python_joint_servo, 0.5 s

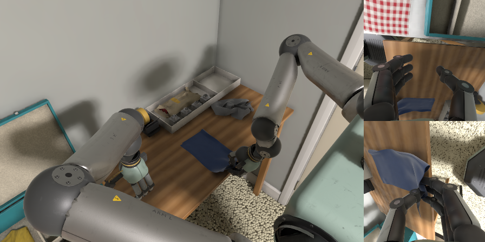R joints 98 27 -125 138 -72 -44 19, 411 -152 51, 46 0 -89, -89 1 -46, 0, tips 0 -7 145, 23 2 145, 0 10 149, -23 0 145. L joints 113 32 -123 101 -65 11 -22, 560 194 134, 7 0 -100, 100 2 7, 49, tips 0 34 145, 23 -33 147, 0 -32 147, -23 -33 147. Torso joints 704. Base. Camera 96 406 886, 53 -49 -69, -70 -72 -3
right.servo_j([1.705, 0.480, -2.183, 2.407, -1.252, -0.770, 0.338])
right.gripper.move(0.000)
right.move_thumb(0.000, -0.007, 0.145)
right.move_index(0.023, 0.002, 0.145)
right.move_middle(0.000, 0.010, 0.149)
right.move_ring(-0.023, 0.000, 0.145)
left.servo_j([1.973, 0.560, -2.151, 1.760, -1.129, 0.194, -0.386])
left.gripper.move(0.049)
left.move_thumb(0.000, 0.034, 0.145)
left.move_index(0.023, -0.033, 0.147)
left.move_middle(0.000, -0.032, 0.147)
left.move_ring(-0.023, -0.033, 0.147)
torso.move(0.704)
base.move(0.000, 0.000, 0.000)

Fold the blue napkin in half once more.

right.servo_j([1.801, 0.550, -2.092, 2.411, -1.250, -0.528, 0.276])
right.move_thumb(0.000, -0.002, 0.143)
right.move_middle(0.000, 0.001, 0.145)
right.move_ring(-0.023, 0.001, 0.146)
left.move_thumb(0.000, 0.035, 0.145)
left.move_middle(0.000, -0.033, 0.147)
